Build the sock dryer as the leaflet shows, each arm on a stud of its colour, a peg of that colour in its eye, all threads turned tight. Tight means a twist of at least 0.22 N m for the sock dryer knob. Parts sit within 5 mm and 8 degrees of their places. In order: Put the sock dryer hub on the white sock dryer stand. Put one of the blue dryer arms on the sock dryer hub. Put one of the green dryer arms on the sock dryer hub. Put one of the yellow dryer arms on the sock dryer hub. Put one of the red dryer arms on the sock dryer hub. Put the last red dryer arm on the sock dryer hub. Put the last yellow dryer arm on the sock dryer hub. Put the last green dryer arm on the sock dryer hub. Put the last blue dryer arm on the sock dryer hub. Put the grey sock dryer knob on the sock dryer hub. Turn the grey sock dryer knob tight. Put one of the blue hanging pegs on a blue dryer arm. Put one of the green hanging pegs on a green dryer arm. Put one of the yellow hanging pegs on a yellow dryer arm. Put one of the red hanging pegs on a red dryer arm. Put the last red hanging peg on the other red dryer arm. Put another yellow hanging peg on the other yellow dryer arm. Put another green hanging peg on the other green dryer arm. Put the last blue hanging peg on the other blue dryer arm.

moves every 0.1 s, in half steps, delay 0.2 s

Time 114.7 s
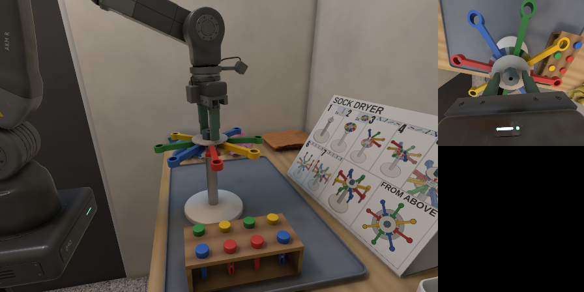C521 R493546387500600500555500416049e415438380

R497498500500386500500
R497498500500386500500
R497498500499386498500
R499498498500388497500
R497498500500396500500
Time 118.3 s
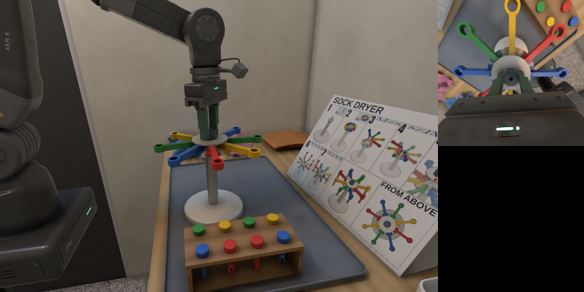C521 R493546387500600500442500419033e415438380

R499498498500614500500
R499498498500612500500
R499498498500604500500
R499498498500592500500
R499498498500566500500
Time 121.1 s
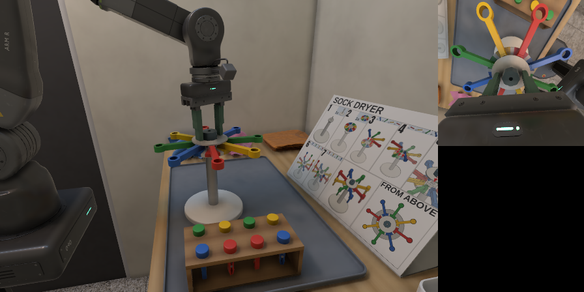C521 R493546387500600500428500430049e415438380

R498498501499386498500
R498498501499386498500
R499500498498388501500
R499500498498388501500
R499500498500386500500
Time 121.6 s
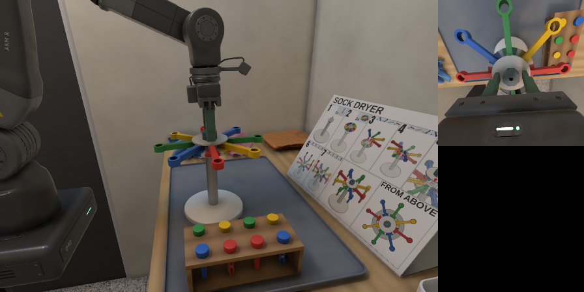C521 R493546387501600500526500403049e415438380

R497498500502386499500
R497498500500386500500
R497498500499386498500
R500500500499388498500
R499498498500390500500
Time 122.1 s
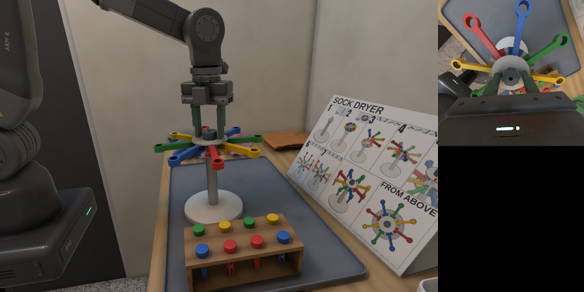C521 R493546387500600500597500475049e415438380

R497498500500396500500
R497498500500408500500
R497500500500432500500
R500500500500458500500
R499498498500480500500
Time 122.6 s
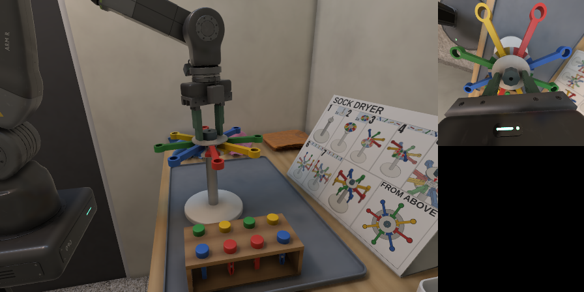C521 R493546387500600500575500566049e415438380

R497498500500494500480
hold
hold
hold
hold
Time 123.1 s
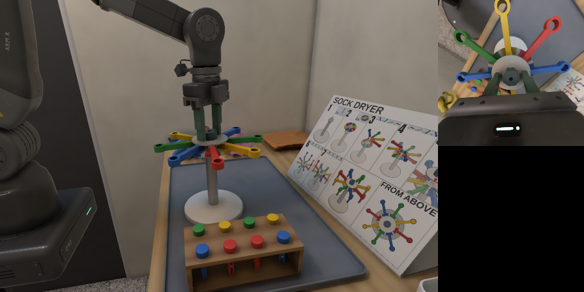C521 R493546387500600500560500580040e415438380

hold
R499500498500502500495
R499500498500514500500
R499500498500530500500
R499500498500558500500
R499500498500584500500
R499500498500604500500
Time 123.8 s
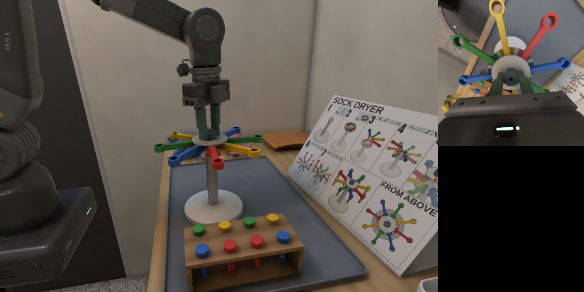C521 R493546387500600500569500573033e415438380

R499500498500614500500
R499500498500616500500
R499500498500616500500
R499500498500618500500
R499500498500618500500
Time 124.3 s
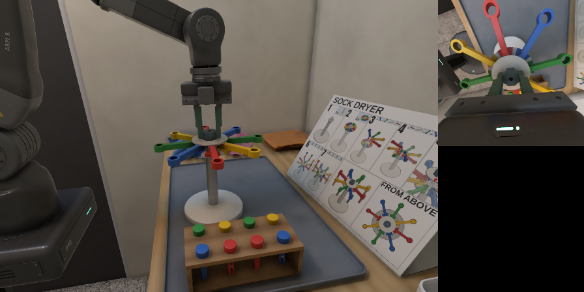C521 R493546387500600500599500487033e415438380

R499500498500616500500
R499500498500616500500
R499500498500618500500
R499500498500618500500
R499500498500618500500
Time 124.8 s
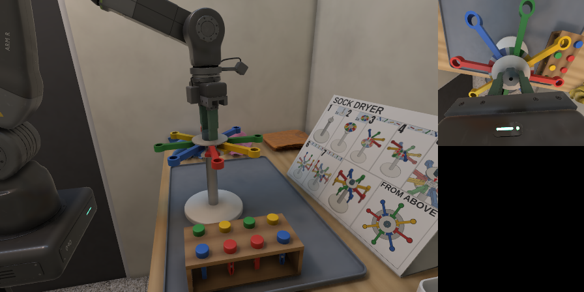C521 R493546387500600500535500406033e415438380

R499500498500618500500
R499500498500616500500
R499500498500616500500
R499500498500618500500
R499500498500616500500
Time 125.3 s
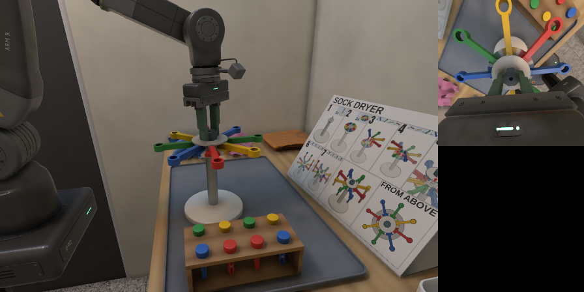C521 R493546387500600500433500426033e415438380

R499500498500608500500
R499500498500598500500
R499500498500572500500
R499500498500548500500
R499500498500538500500
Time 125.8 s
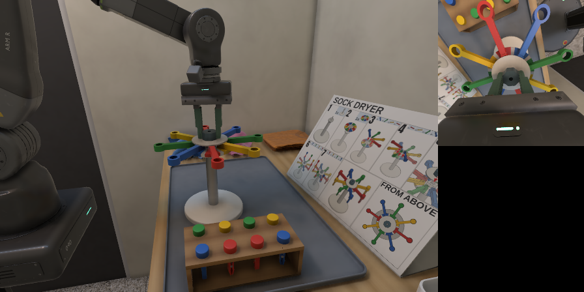C521 R493546387500600500402500519033e415438380

R499500498500538500500
R499500498500536500500
R499500498500530500500
R500500500500518500500
hold
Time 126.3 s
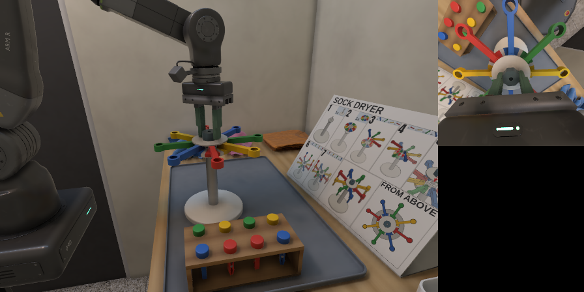C521 R493546387500600500416500554033e415438380

hold
R499500498502504499519
hold
hold
R500500500500502500500
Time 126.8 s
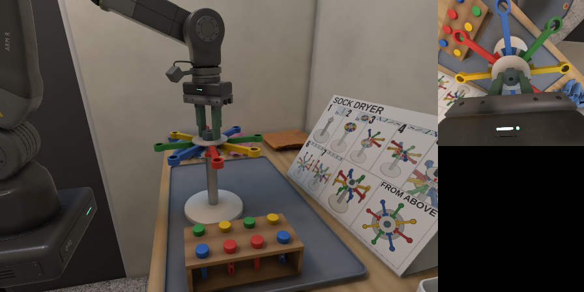C521 R493546387500600500420500560033e415438380

R498496501
R497484500
R498470497
R498456491500494500500
R497452480500486500486
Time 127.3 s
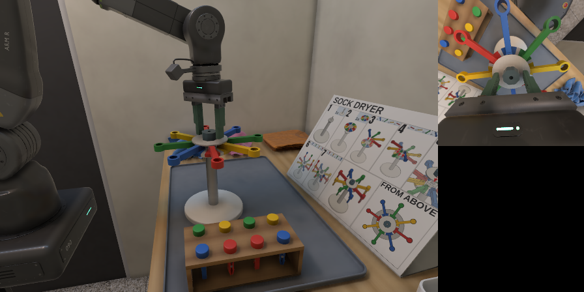C521 R493544387500600500421500561052e414438380

R494466455500470500500
R493486428500452500500
R493496400500432500500
R493502380499418498500
R492512373499408498500
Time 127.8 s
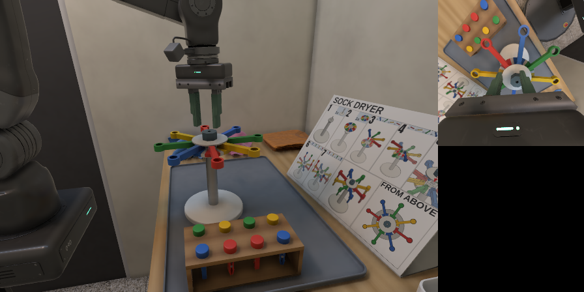C521 R492536375500600501407500536038e410436376

R492526376497404500500
R493546390498402501500
R494566405498400501500
R496588421497402500500
R495600436499408498500
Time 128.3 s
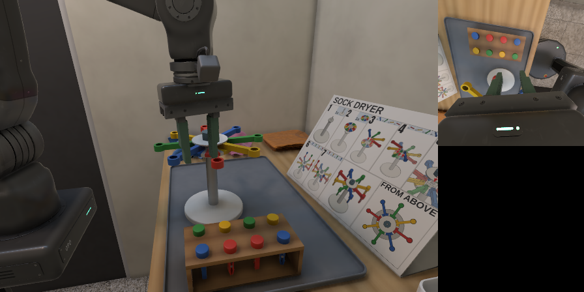C521 R491544344500600501412500453038e413437367

R496596458499424498500
R495584474497444500500
R498560487497468500500
R498540497
R498518501
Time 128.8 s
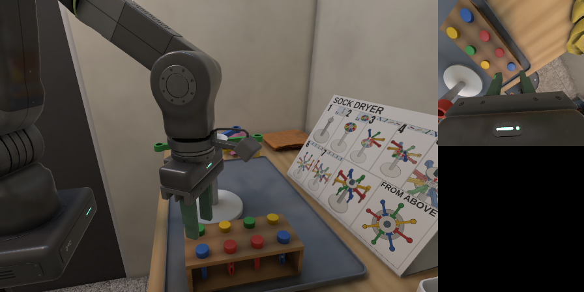C521 R490568331500600500462500407038e429444360

R498504501500500500500
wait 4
R497498502
hold
hold
hold
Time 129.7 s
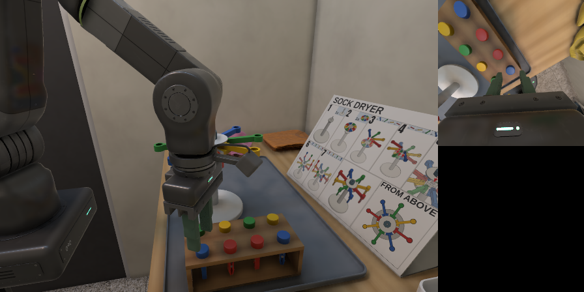C521 R490572330500600500464500407038e432446359

R497506502
R498514504
R498526504
R498532501
R498528501
R498518501
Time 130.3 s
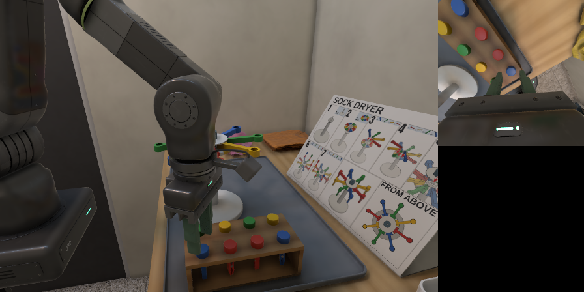C521 R490575331500600500464500407038e434447359

R498510501
hold
R497498500
R497498500500500500462
hold
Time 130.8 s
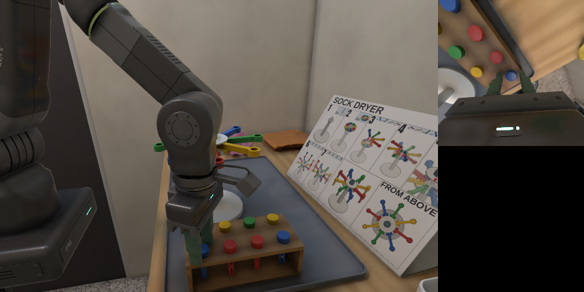C521 R490580331500600500464500407038e438449358

R498498501
hold
hold
hold
R498486501
R498472501
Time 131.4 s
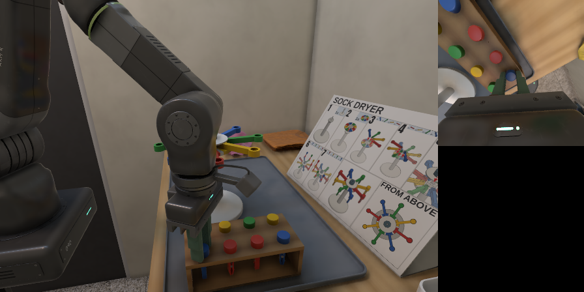C521 R490580331500600500464500407022e438449358

R497448502
R497428502
R497412502
R498404507
R499392518
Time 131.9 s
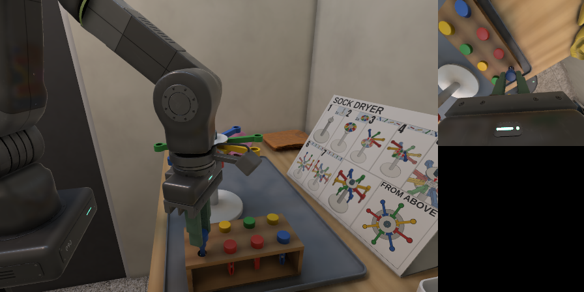C521 R490569331500600500464500407022e431445359

R501384532
R506386548
R510394563
R516408581
R522426596
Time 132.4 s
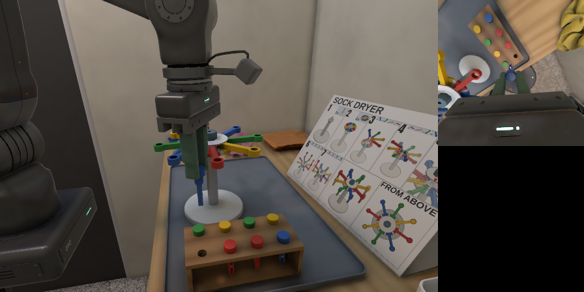C521 R491541338500600500464500407022e414438365

R527452610
R530472617
R533490620
R536502621
R536508621
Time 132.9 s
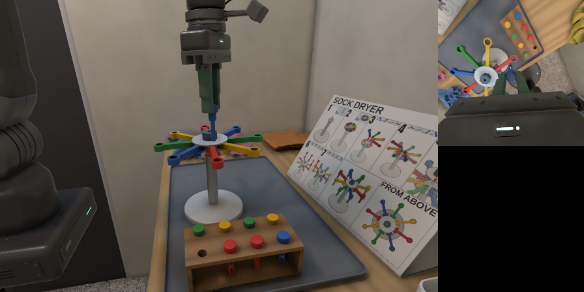C521 R497523364500600499464499407022e409436372

R536508621
R535506616
R533508610
R524510589
R516512565
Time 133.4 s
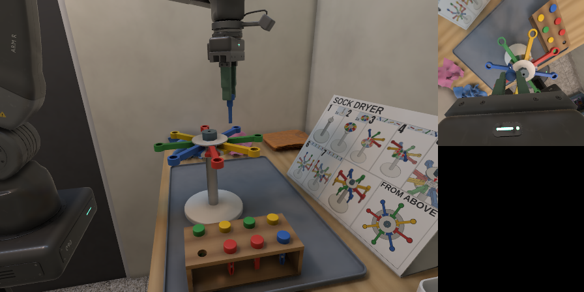C521 R507524396500600499464499407022e419440383

R509516536
R504522512
R500516500
R499504498
hold
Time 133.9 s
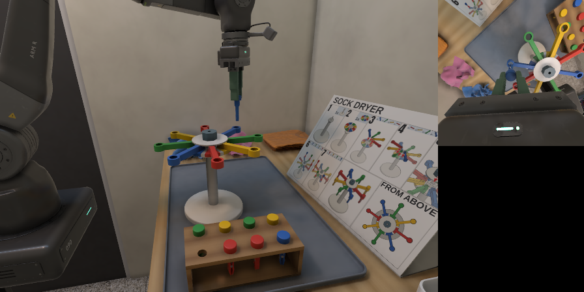C521 R511529412500600500464500407022e425444390

hold
hold
hold
hold
R498500497
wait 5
R499498498
hold
hold
R494508502
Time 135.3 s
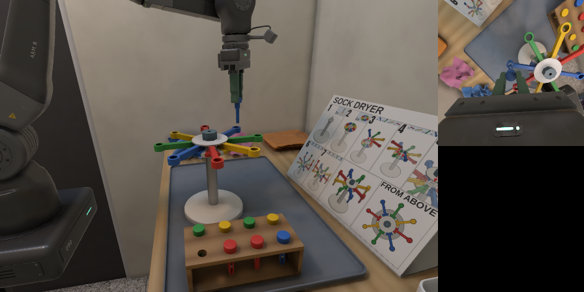C521 R512529411500600500464500407022e425444390

R491520504
R492532503
R497538500
R499546498
R499546498
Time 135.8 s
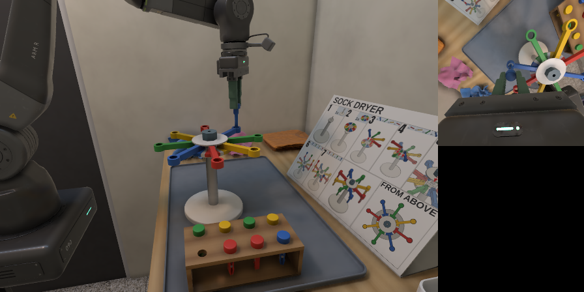C521 R511535412500600500464500407022e426445390

R497540500
R497530500
R497524500
R499522498
R499514498
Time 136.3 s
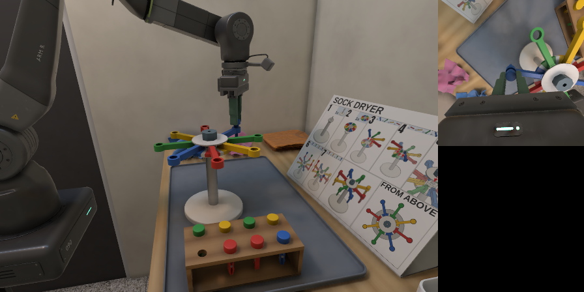C521 R511545412500600500464500407022e429447392

hold
R499500498
R497498500
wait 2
R499498498502500499516
hold
R499498498500500500500
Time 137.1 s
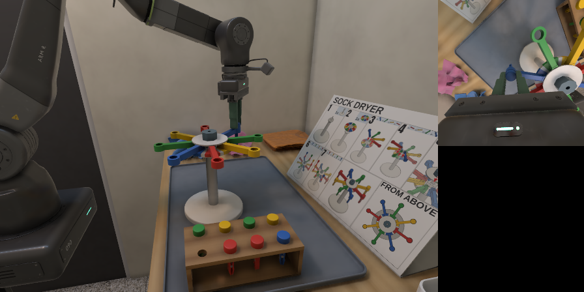C521 R511547412500600500464500407022e430447392

hold
R497498500
hold
R497492500
R499480498
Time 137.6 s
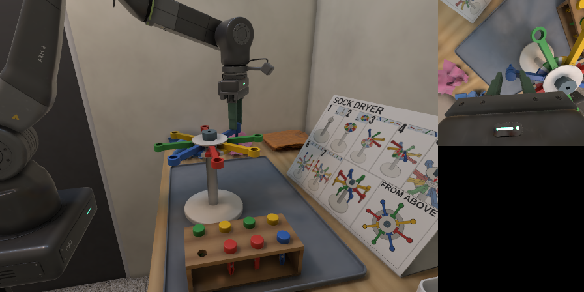C521 R511547412500600500464500407038e430447392

R496466491500498500500
R490454480502494499500
R483456458502486499500
R472470429502478499500
R464480405502470496500
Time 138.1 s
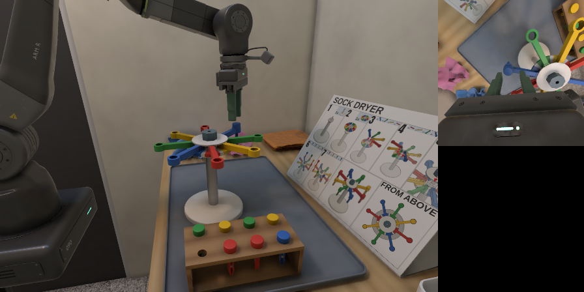C521 R510540410500600501467501405038e427445390

R458480387502466496500
R454478379501462494500
R454482379501462494500
R453492380501460494500
R456510381501456494500
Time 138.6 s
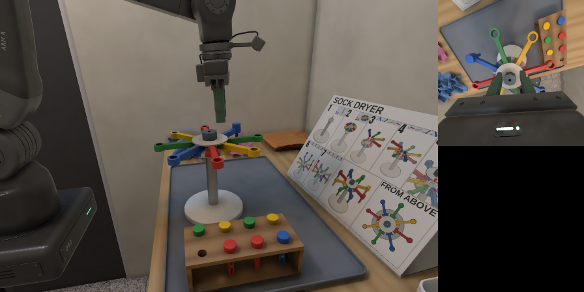C521 R499534382504600503497503400038e414438378

R460536387500452493500
R469566398498450491500
R476592418498452491500
R484610439500456493500
R490610457498462494500
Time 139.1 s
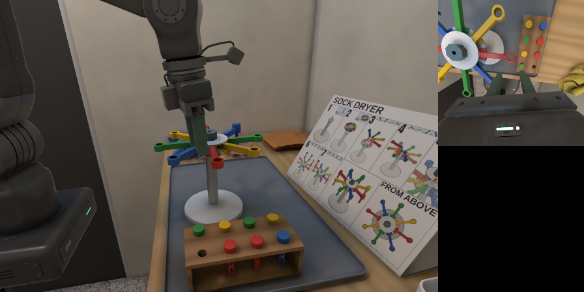C521 R489543352508599507539503408038e407436369

R494600472498470494500
R496576485499482496500
R498550494499492498500
R499526498
R498510501
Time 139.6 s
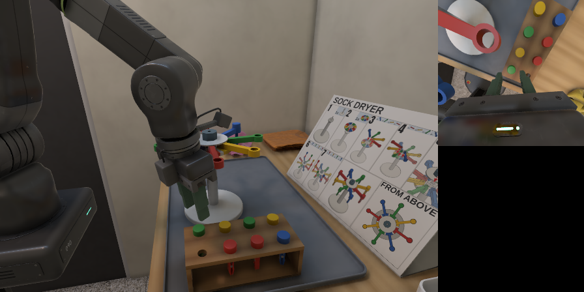C521 R488569344511599510563501422038e423441363

hold
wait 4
R497498502
hold
hold
hold
